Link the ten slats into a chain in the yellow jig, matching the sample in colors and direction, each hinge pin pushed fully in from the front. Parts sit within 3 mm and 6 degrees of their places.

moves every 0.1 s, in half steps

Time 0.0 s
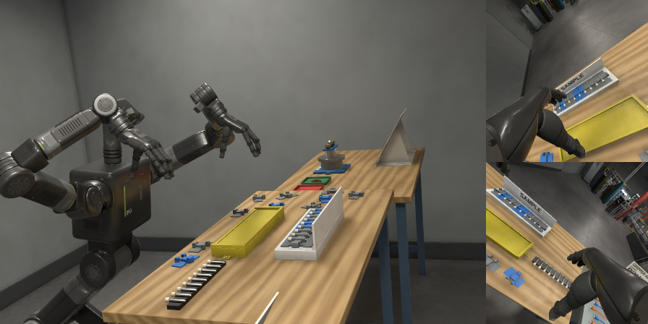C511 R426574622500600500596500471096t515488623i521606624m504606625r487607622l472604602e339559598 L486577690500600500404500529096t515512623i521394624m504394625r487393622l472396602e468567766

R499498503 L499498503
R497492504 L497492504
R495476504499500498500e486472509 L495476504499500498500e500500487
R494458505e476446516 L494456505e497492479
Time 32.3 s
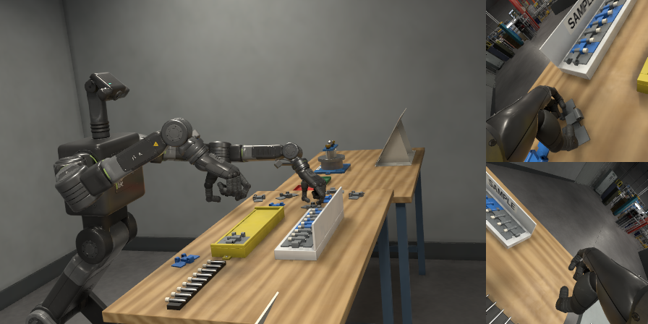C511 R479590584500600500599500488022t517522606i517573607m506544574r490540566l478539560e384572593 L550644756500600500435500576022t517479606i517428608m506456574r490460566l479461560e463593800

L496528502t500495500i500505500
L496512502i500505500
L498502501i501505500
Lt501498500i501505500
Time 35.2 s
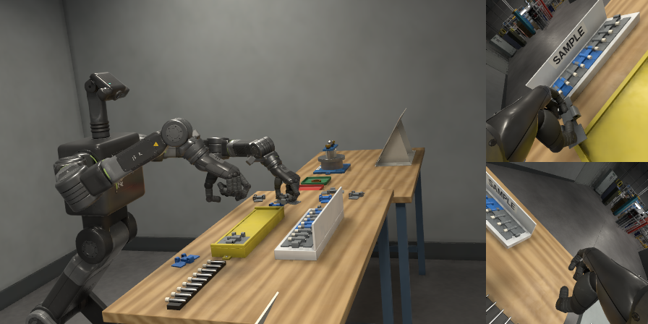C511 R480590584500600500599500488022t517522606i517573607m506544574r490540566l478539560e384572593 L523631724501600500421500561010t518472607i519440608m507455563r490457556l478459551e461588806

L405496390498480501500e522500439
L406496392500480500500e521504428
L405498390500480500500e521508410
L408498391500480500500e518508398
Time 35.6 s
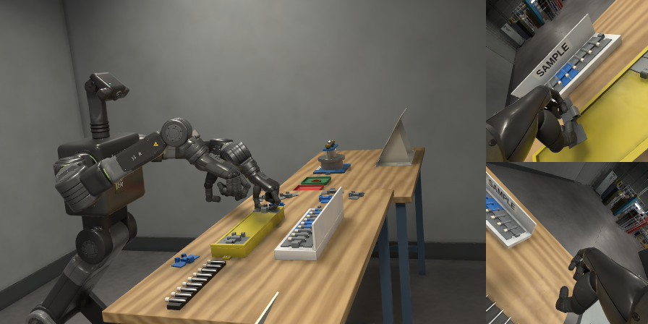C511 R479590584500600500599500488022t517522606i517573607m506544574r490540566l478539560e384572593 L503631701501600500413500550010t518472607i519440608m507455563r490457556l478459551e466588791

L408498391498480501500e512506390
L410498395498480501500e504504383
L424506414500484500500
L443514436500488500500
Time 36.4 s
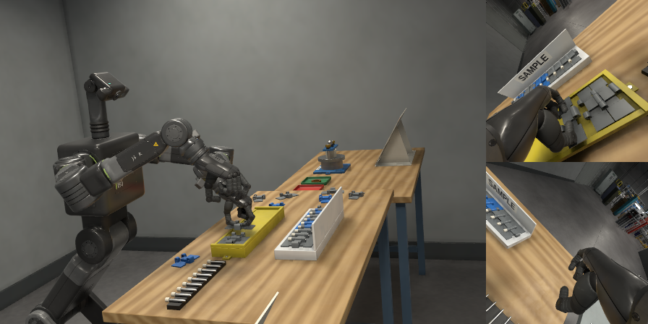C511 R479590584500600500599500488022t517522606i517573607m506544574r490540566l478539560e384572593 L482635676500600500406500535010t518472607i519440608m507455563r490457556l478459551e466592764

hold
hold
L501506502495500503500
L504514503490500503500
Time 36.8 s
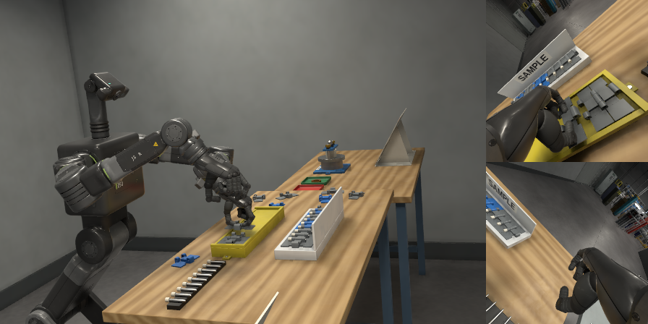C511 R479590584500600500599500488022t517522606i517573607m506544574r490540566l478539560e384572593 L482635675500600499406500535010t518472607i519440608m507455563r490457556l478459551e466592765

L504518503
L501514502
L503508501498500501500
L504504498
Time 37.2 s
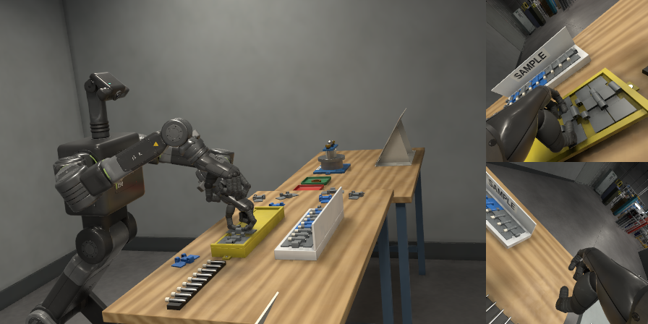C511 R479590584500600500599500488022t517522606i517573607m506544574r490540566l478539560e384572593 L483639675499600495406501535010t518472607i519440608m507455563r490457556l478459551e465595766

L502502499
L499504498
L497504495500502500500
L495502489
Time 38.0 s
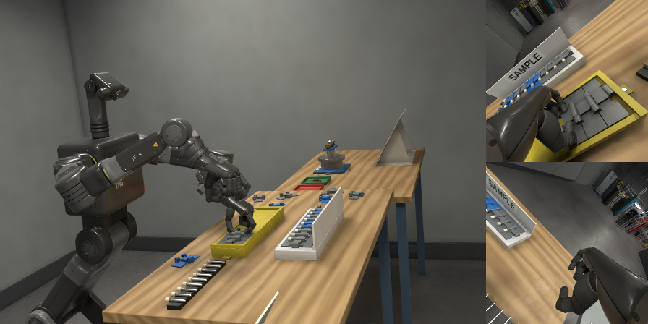C511 R479590584500600500599500488022t517522606i517573607m506544574r490540566l478539560e384572593 L482640671497600496407499537010t518472607i519440608m507455563r490457556l478459551e464596763

Lt500502500
L500498500t500502500i500498500
Lt500503500i500498500
Lt499506500i499493499m500501502r500501501l500501501
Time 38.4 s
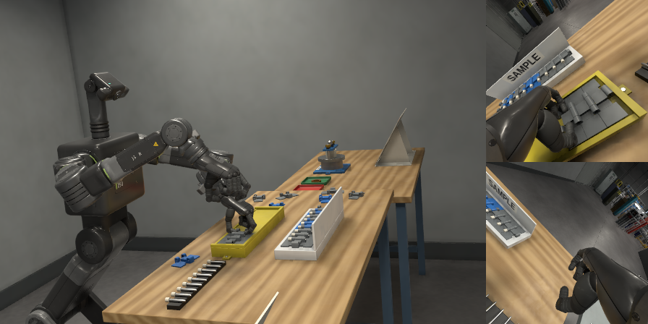C511 R479590584500600500599500488022t517522606i517573607m506544574r490540566l478539560e384572593 L482640671497600496407499537013t518474608i519438608m507455563r490457556l478459551e464596762

Lt499504499i499493499m500501506r500501502l500501504
Lt500500499m500502507r500502506l500501503
Lt500497499i499498500m500501507r500501504l501501506
Lm500500506r500503504
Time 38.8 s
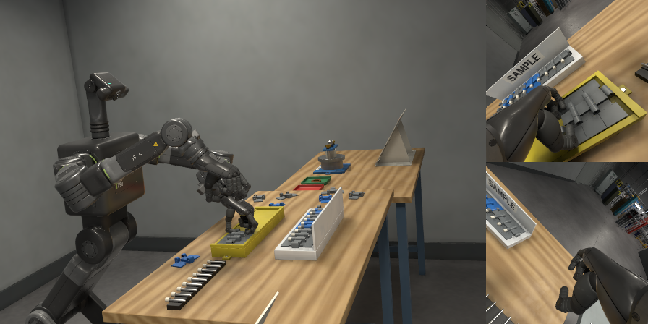C511 R479590584500600500599500488022t517522606i517573607m506544574r490540566l478539560e384572593 L482640671497600496407499537018t517477607i518431608m507457570r490459561l478460555e464596762

Lt500498500r500502504l501501504
L500498504
hold
Lr500499501
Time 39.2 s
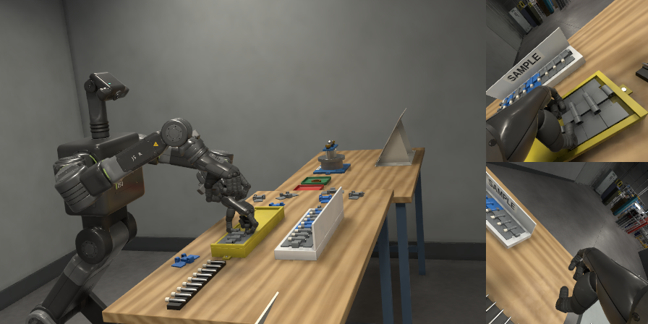C511 R479590584500600500599500488022t517522606i517573607m506544574r490540566l478539560e384572593 L482640671497600496407499537017t517475607i517431608m507457574r490461564l479461559e464596763

Lr500499501
Lr500499501
hold
L499482503t500501500i500498500r500500501
L499454503e507470497
L505432524500498500500t500504500i500497500
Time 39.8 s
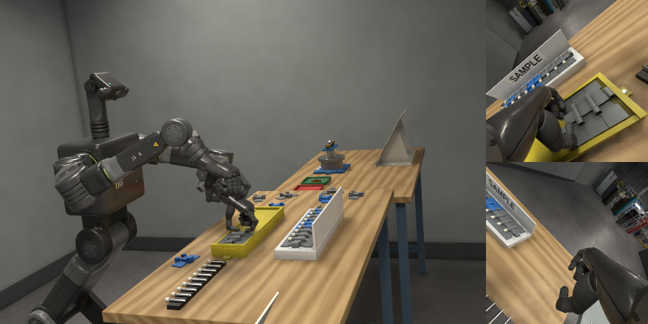C511 R479590584500600500599500488022t517522606i517573607m506544574r490540566l478539560e384572593 L483637671497600496407499537018t517476607i517430608m507457574r490460566l479461559e465594763

L517428563500490500500
L531446603500482500500
L541472627500476500500e504488598
L544492639503474501500e497494606
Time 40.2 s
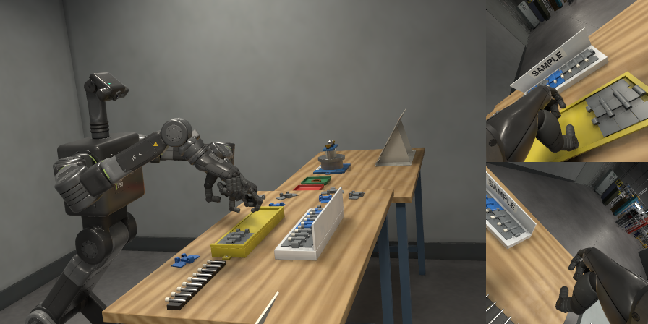C511 R479590584500600500599500488022t517522606i517573607m506544574r490540566l478539560e384572593 L488626688498600495404499527022t517479607i517428608m507457574r490460566l479461559e467589777

L544498639503474501500e489496607
L544500639503476501500e482496606
L544498639502476499500e475494605
L542498639502474499500e468496600
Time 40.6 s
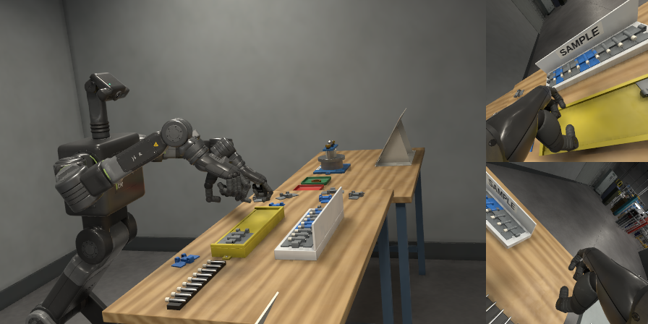C511 R479590584500600500599500488022t517522606i517573607m506544574r490540566l478539560e384572593 L498626716499600496400499510022t517479607i517428608m507457574r490460566l479461559e464588799

L543498637502474499500e462492593
L545500640503474501500e458490589
L544498639503474501500e456490583
L543498641502474499500e453490578
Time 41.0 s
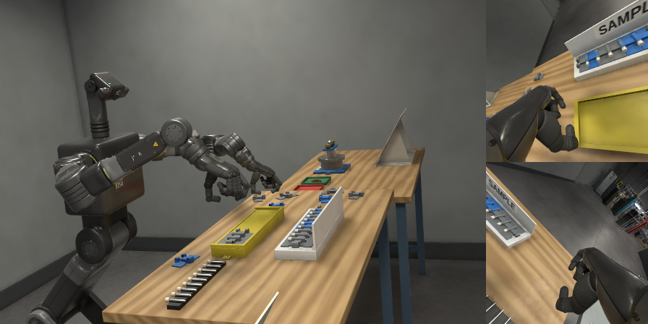C511 R479590584500600500599500488022t517522606i517573607m506544574r490540566l478539560e384572593 L507626744499600497400499491022t517479607i517428608m507457574r490460566l479461559e455586818

L543498637502474499500e453490569
L544498639502474499500e456488556
L544498639502474499500e456488552
L545498640502474499500
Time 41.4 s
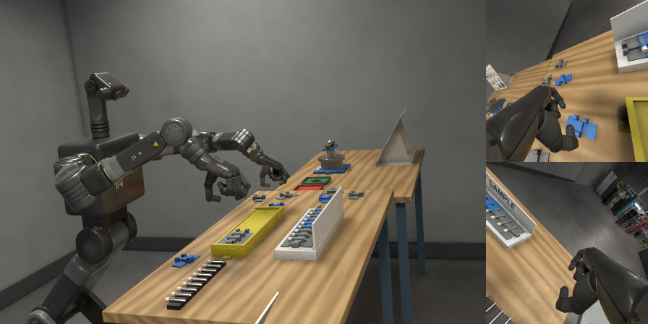C511 R479590584500600500599500488022t517522606i517573607m506544574r490540566l478539560e384572593 L515626768500600498403499476022t517479607i517428608m507457574r490460566l479461559e446584831

L544498639503474501500
L542502635503474501500
L541514633502476499500
L535532610502480499500
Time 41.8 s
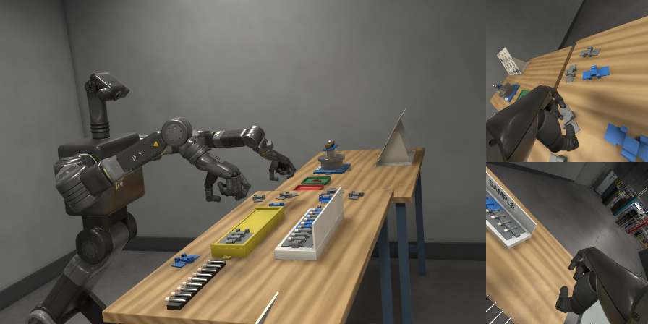C511 R479590584500600500599500488022t517522606i517573607m506544574r490540566l478539560e384572593 L526628800499600499410499457022t517479607i517428608m507457574r490460566l479461559e440583837

L521554572502486499500
L510558535e495506503
L502538513e496504502
L498514501e498500501
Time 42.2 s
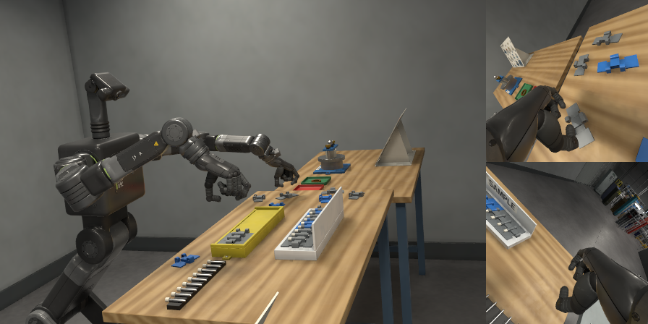C511 R480590585500600500599500488022t517522606i517573607m506544574r490540566l478539560e384572593 L529637810499600500413499451022t517479607i517428608m507457574r490460566l479461559e438584838

hold
L497498499
hold
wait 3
L498498496
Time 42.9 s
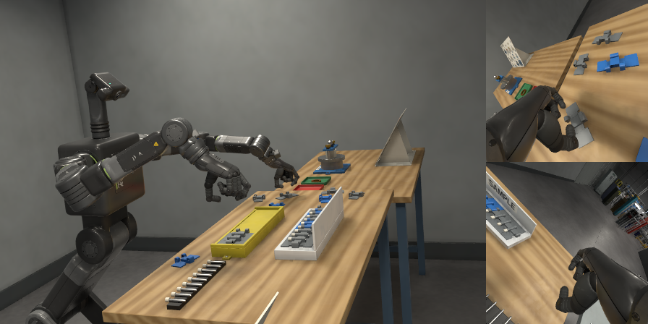C511 R480590585500600500599500488022t517522606i517573607m506544574r490540566l478539560e384572593 L529638810499600500413499451022t517479607i517428608m507457574r490460566l479461559e438584838

hold
hold
hold
L494516501502498499500
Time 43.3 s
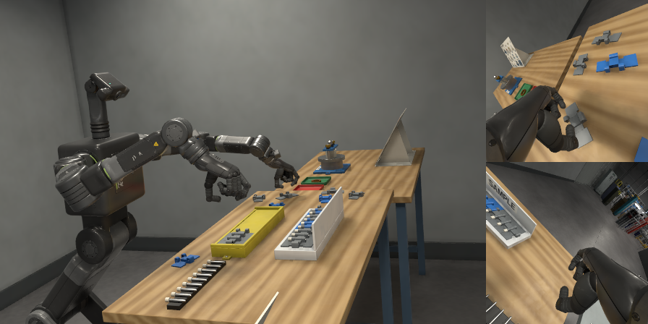C511 R480590585500600500599500488022t517522606i517573607m506544574r490540566l478539560e384572593 L529638809499600500413499451022t517479607i517428608m507457574r490460566l479461559e439585838

L492536502
L494546501
L498538501499500498500t500497500i500503500
L498526501t500495500i500505500
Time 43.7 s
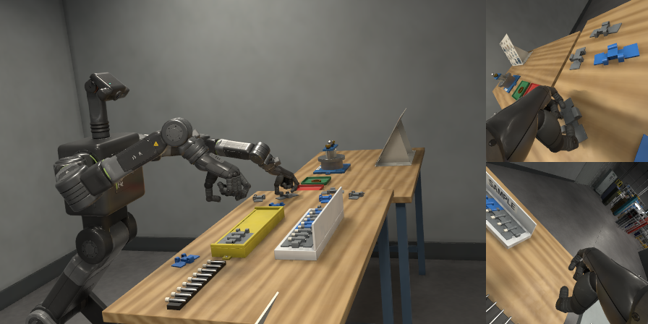C511 R480590585500600500599500488022t517522606i517573607m506544574r490540566l478539560e384572593 L528646810500600500413500451021t517479607i517428608m507457574r490460566l479461559e438587838

L498514501i500505500
Lt500497500i500505500
L497500499t500498500i500505500
Lt500498500i500505501
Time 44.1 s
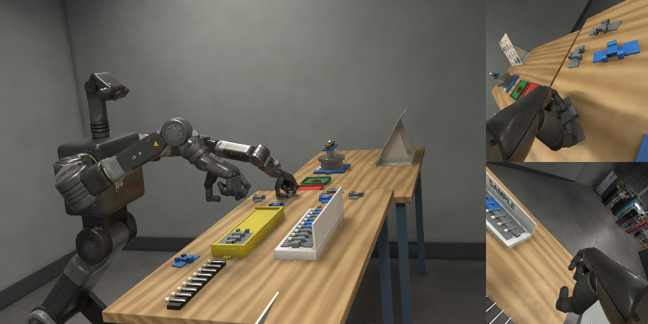C511 R479590585500600500599500488022t517522606i517573607m506544574r490540566l478539560e384572593 L528648810500600500413500451013t517474607i518435607m507457574r490460566l479461559e438587838

Lt500497500i500505501
Lt501497500i501505500
Lt500500499i500501500
Lt500498499i500502499r500500499l500500499
Lt500495497i501505497m500500497r500500497l500500498
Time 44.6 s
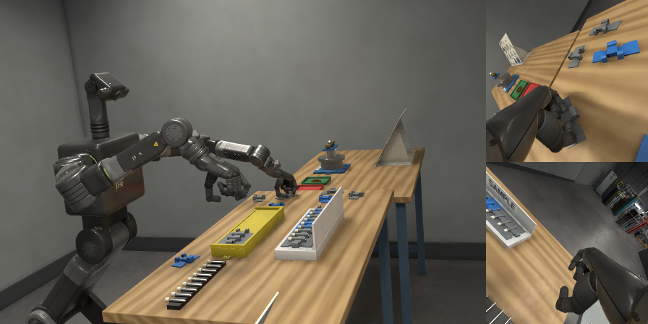C511 R480590584500600500599500488022t517522606i517573607m506544574r490540566l478539560e384572593 L528648810500600500413500451009t517472606i518439607m507457574r490460566l479461559e438587838

Lt500493497i501506497l501500497
L497484499i501507497m500500497r500500497
L497458499m500500497r500500497l501499497
L492428479500504500500m500500497r500500497
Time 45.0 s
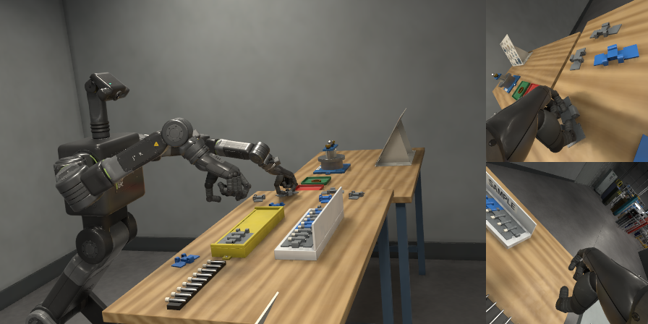C511 R480590585500600500599500488022t517522606i517573607m506544574r490540566l478539560e384572593 L528645809500600500413500451008t517470606i518438608m507457570r490460562l479461556e438587838

L479412448500510500500m500500497r500500497l500500498
L469422411500518500500m500500497r500500497l500500498
L461456386500522500500
L455486369501526502500m500500497r500499498l500499498e528498475
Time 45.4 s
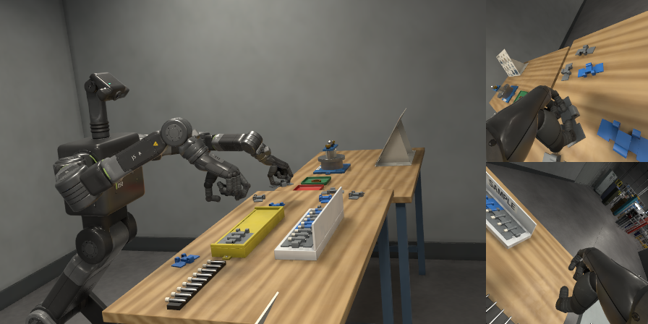C511 R479590584500600500599500488022t517522606i517573607m506544574r490540566l478539560e384572593 L521631790501600500407501462008t517470606i518438608m507456566r491460558l479460553e440584837

L456496366501526502500
L456496366500528500500
L454498367498528501500m500499498r499499499l500499499
L451498366498528501500
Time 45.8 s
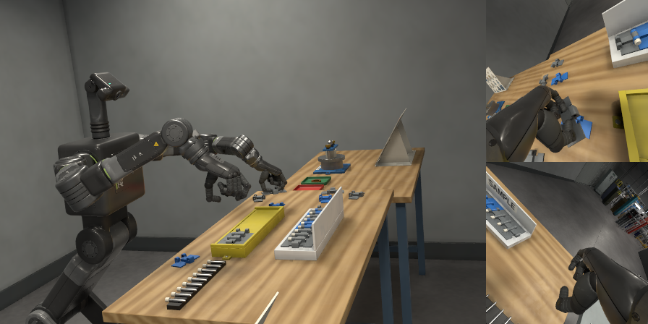C511 R480590584500600500599500488022t517522606i517573607m506544574r490540566l478539560e384572593 L513631763500600500402500481008t517470606i518438608m507456563r490459557l478459552e447586829

L453498365498526501500e549512435
L454498367500526500500i502508496m500499500r500499499e550508428
L454498367500526500500e548508419
L453498365500528500500e545512412
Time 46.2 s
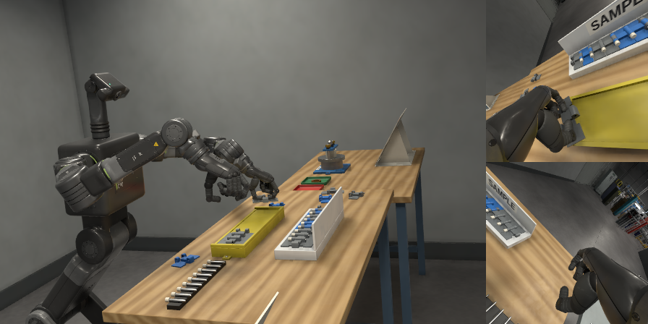C511 R479590584500600500599500488022t517522606i517573607m506544574r490540566l478539560e384572593 L503631735500600501400500499009t517470606i519438608m507455563r490458556l478459551e457588814

L455498369498528501500e540510408
L454498367498528501500e536508403
L455498369498526501500e531506397
L455498369500526500500e523506391
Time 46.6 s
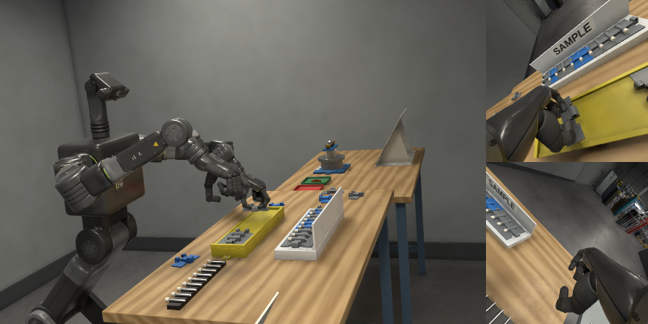C511 R479590584500600500599500488022t517522606i517573607m506544574r490540566l478539560e384572593 L494631708500600500402500518009t517470606i519438608m507455563r490458556l478459551e465590795

L453500369500526500500e517504392
L459502382497524499500
L468510409497520499500
L480516445498512501500
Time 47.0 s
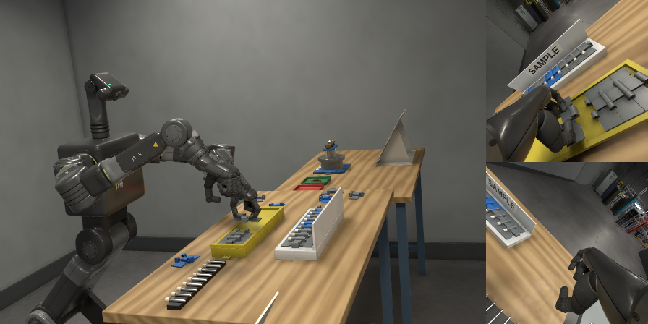C511 R479590584500600500599500488022t517522606i517573607m506544574r490540566l478539560e384572593 L487633686500600500406500533009t517470606i519438608m507455563r490458556l478459551e467591775

L490514478500506500500
L496508497
hold
L499500503
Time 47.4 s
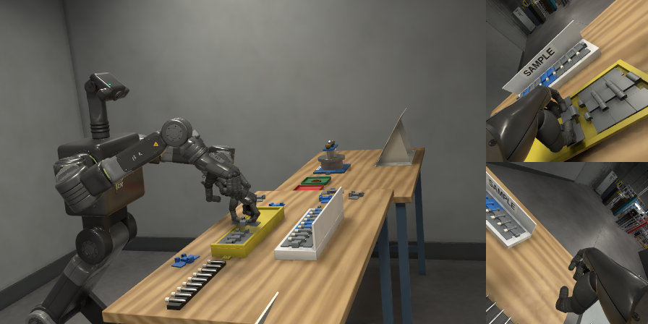C511 R479590584500600500599500488022t517522606i517573607m506544574r490540566l478539560e384572593 L486635684500600501406499535009t517470606i519438608m507455563r490458556l478459551e466593772

hold
hold
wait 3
L498498505
hold
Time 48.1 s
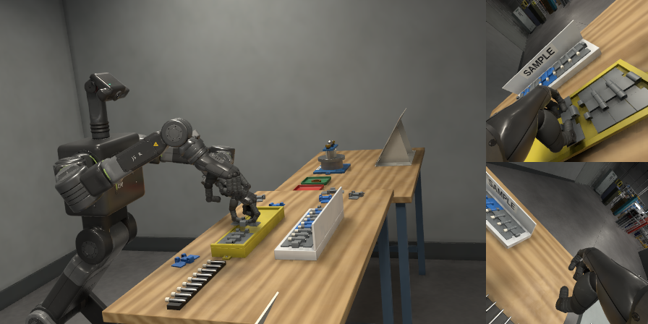C511 R479590584500600500599500488022t517522606i517573607m506544574r490540566l478539560e384572593 L486635684500600501406500535009t517470606i519438608m507455563r490458556l478459551e466593772

Lt501496498i501509495r500499499
hold
hold
L498506501496498495500
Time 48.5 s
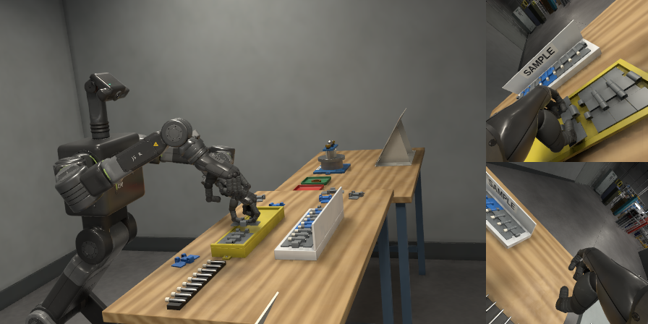C511 R479590584500600500599500488022t517522606i517573607m506544574r490540566l478539560e384572593 L486635684500600501406500535009t519470607i518438608m507455563r490457556l478459551e466593773

L496514502492496493500
L495518503493498495500
L496512502
L503508501
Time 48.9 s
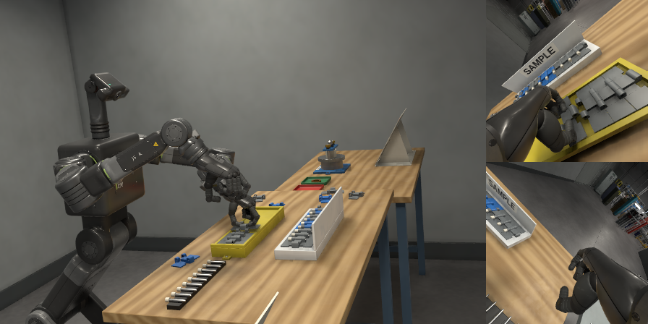C511 R479590584500600500599500488022t517522606i517573607m506544574r490540566l478539560e384572593 L486638684503600497406504533009t519470607i518438608m507455563r490457556l478459551e466596774

L504504500
L504504498
L501504497
L498504492501500502500
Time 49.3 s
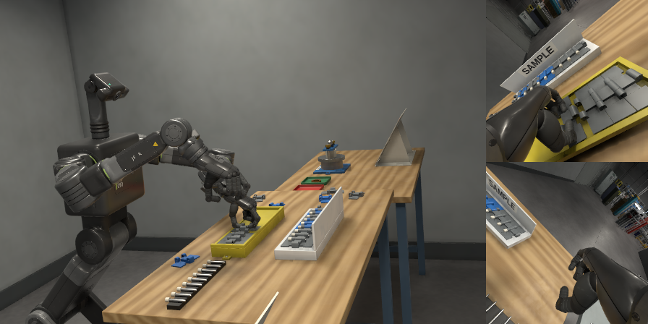C511 R479590584500600500599500488022t517522606i517573607m506544574r490540566l478539560e384572593 L486640683503600497406504533009t518470607i518439607m507455563r490457556l478459551e465596773

L497500488502500504500
L496500487503502505500
L497498488503502505500t499496498i501506497
L496498491500502504500t499499499i500502499
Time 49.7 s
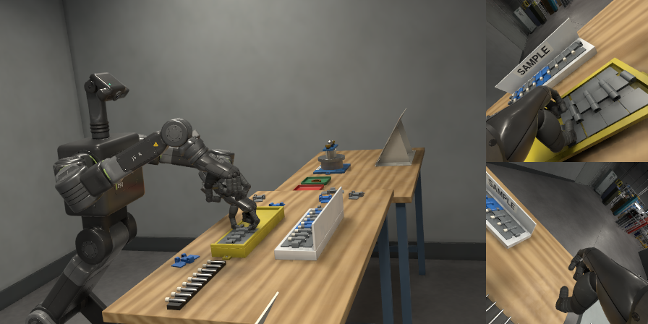C511 R479590584500600500599500488022t517522606i517573607m506544574r490540566l478539560e384572593 L485640681499600499406500534009t518470607i518438608m507455563r490457556l478459551e465596770

L497498495499502503500t500501500i500499500
L499498498t500502500i500499500
L503498501t500502500i500498500
Lt500503500i500497500
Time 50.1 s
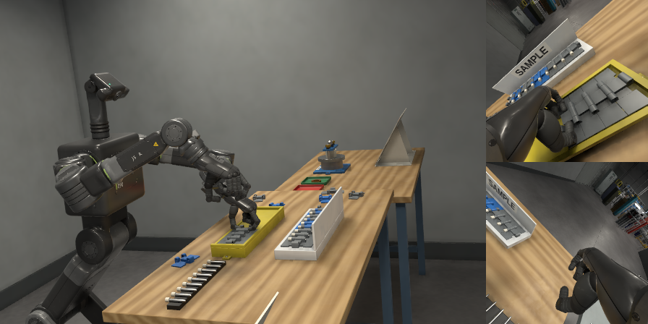C511 R479590584500600500599500488022t517522606i517573607m506544574r490540566l478539560e384572593 L485640680498600498406499535012t518473607i518437608m507455563r490457556l478459551e465596770

Lt500505500i499494500m500501502r500501501l500501501
Lt499504499m500501505r500503503l501502503
Lt499502499m500500506r500502506l500502505
Lt500499500m500500506r500501504
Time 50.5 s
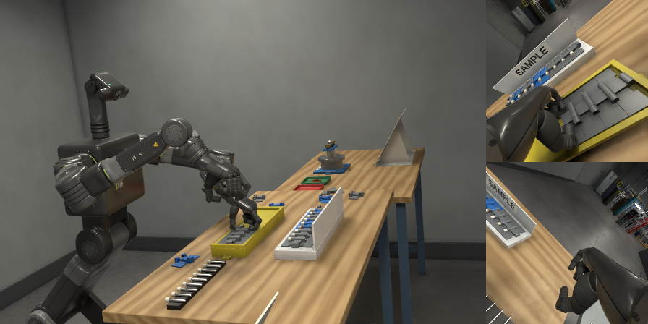C511 R479590584500600500599500488022t517522606i517573607m506544574r490540566l478539560e384572593 L485640680498600498406499535019t517477606i517431608m507455568r490460560l478461555e465596770

L496482502t500499500i500498500m500500506r500500503l500500502e503484496
L496458502m500501505r500499504l501500502
L505436520500510500500t499503500i499496500
L515428555500528500500
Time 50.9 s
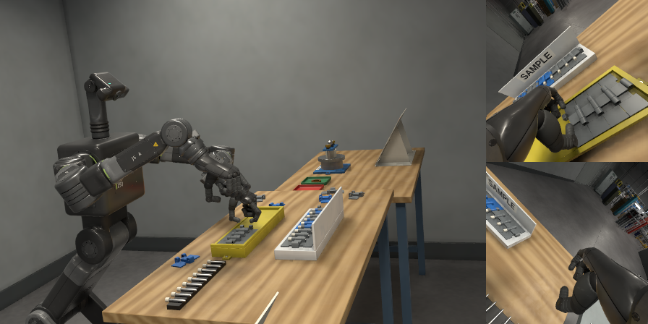C511 R479590584500600500599500488022t517522606i517573607m506544574r490540566l478539560e384572593 L486632682498600499408499539021t517478607i517428608m507456574r490459564l479461557e466592771

L529440593500548500500r500500502l500500502
L535468621500564500500
L539490632500570500500r500501501e470488652
L540498636500572500500
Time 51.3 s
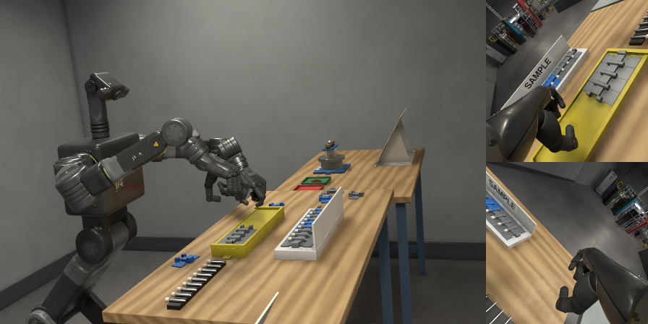C511 R480590585500600500599500488022t517522606i517573607m506544574r490540566l478539560e384572593 L494626706499600500433499575023t516479607i516427608m507456574r490460566l479461559e464588798

L541496631500572500500
L540498630500572500500
L540498630500572500500
L539500632500572500500
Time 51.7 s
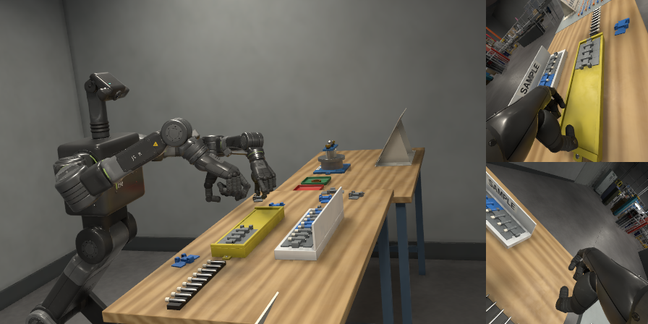C511 R479590584500600500599500488022t517522606i517573607m506544574r490540566l478539560e384572593 L502626732499600501477499597023t516479607i516427608m507456574r490460566l479461559e456587817

L540498636500574500500
L540500634498574501500
L541506631500574500500
L539518628500572500500
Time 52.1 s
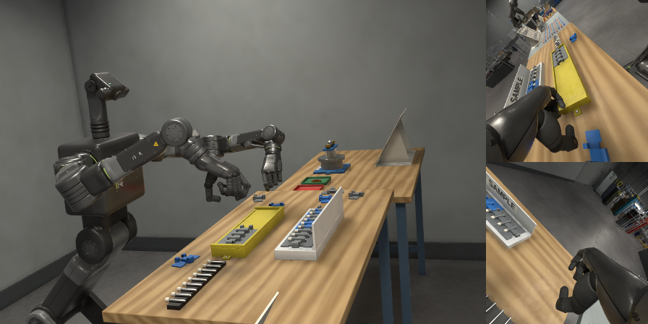C511 R479590584500600500599500488022t517522606i517573607m506544574r490540566l478539560e384572593 L511627759500600500528500596023t516479607i516427608m507456574r490460566l479461559e454588819

L531534607502560499500e524494462
L518552569503540501500e518502467
L507554532503520501500
L499540512
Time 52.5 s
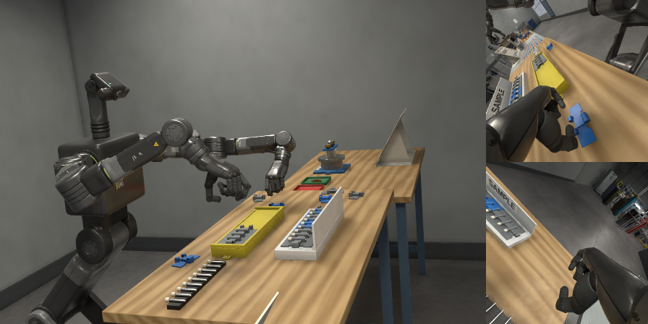C511 R480590584500600500599500488022t517522606i517573607m506544574r490540566l478539560e384572593 L514636771500600499550501586023t516479607i516427608m507456574r490460566l479461559e458589813

L498516505
L498504501
hold
hold
hold
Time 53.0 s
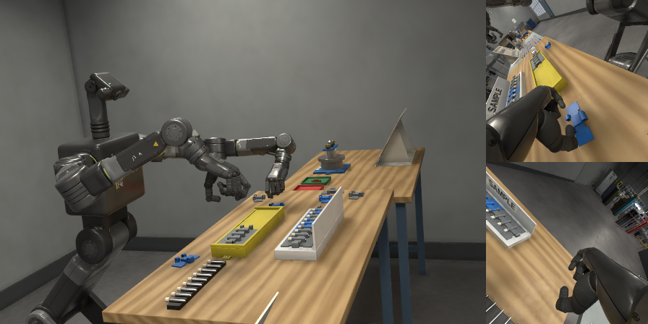C511 R479590584500600500599500488022t517522606i517573607m506544574r490540566l478539560e384572593 L515638771500600500550500586023t516479607i516427608m507456574r490460566l479461559e458590813

hold
hold
L497498499
hold
L497498499
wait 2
L498518501
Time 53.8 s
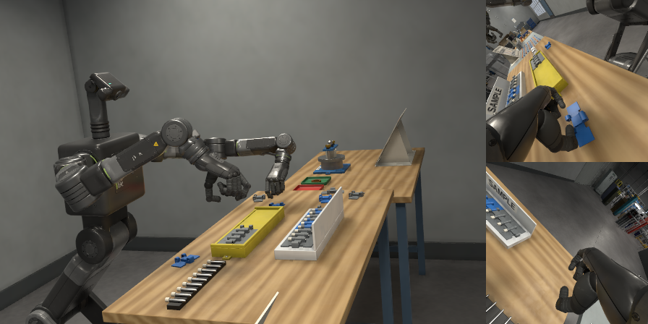C511 R479590584500600500599500488022t517522606i517573607m506544574r490540566l478539560e384572593 L514638771500600500550500586023t516479607i516427608m507456574r490460566l479461559e458590813

L498538501
L500548500
L501542502t500497500i500503500
L498528501t501495500i501505500
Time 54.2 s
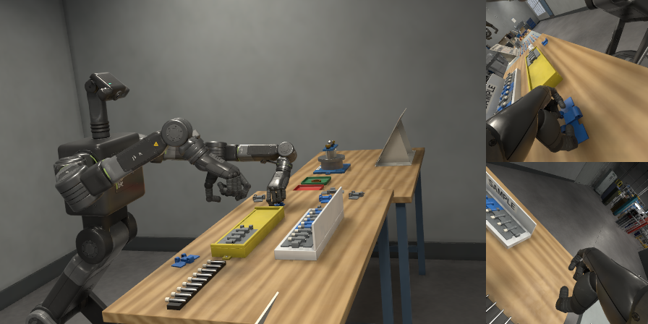C511 R480590584500600500599500488022t517522606i517573607m506544574r490540566l478539560e384572593 L515646771499600500550500586022t516479607i517427608m507456574r490460566l479461559e458593811

L498514501i501505500
Li501505500
Lt500498500i500505500
Li500505500
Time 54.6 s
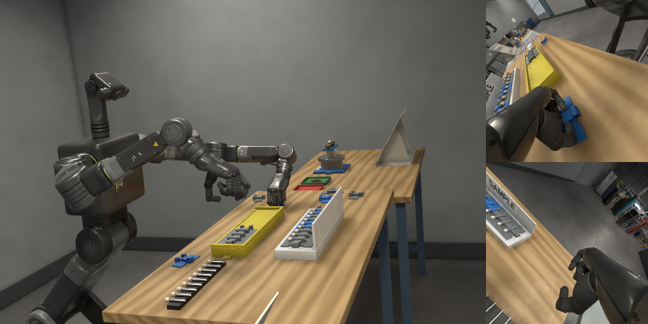C511 R479590584500600500599500488022t517522606i517573607m506544574r490540566l478539560e384572593 L515648771500600500550500586014t517474607i518434608m507456574r490460566l479461559e458594811

L498500501t500498499i500505500
Lt500497500i500505501
Lt500496500i500505500
Lt500499500i500501500
Lt501496498i501503498m500500498r500500498l500500499
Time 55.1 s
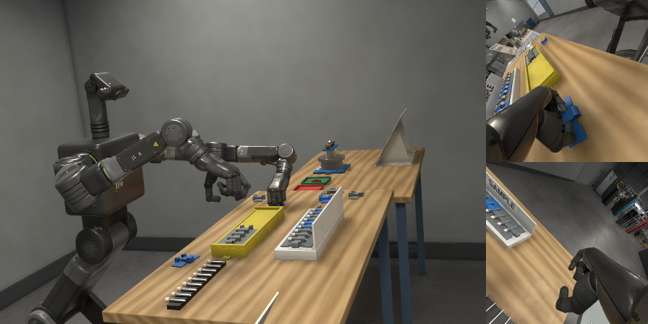C511 R479590584500600500599500488022t517522606i517573607m506544574r490540566l478539560e384572593 L515648771500600500550500586009t517472607i518439608m507456574r490460566l479461559e458594811

Lt501493496i501506496m500500497r500500497l501500497
L496486502m500500497
L496462500m500500497r500500497l501499497
L492434484499490498500t500495497m500500497r500500497
